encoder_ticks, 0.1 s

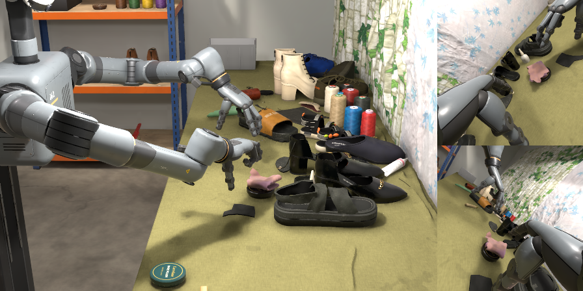R joints 80 69 -100 104 12 5 76, 619 -54 854, 24 35 -91, 52 74 42, 96, tips 17 -13 122, 29 106 123, 6 107 125, -13 40 67. L joints 39 65 -33 118 59 -71 33, 596 204 876, -1 0 -100, -94 34 1, 96, tips 17 13 122, 29 -106 123, 6 -107 125, -13 -40 66. Torso joints 515. Camera 657 -1593 1538, -6 93 -37, 100 6 -2
2958,2836,914,3233,2184,2104,2913,96,17,-13,122,29,106,123,6,107,125,-13,40,67,2489,2790,1674,3388,2718,1239,2419,96,17,13,122,29,-106,123,6,-107,125,-13,-40,66,515

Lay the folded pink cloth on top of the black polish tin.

done
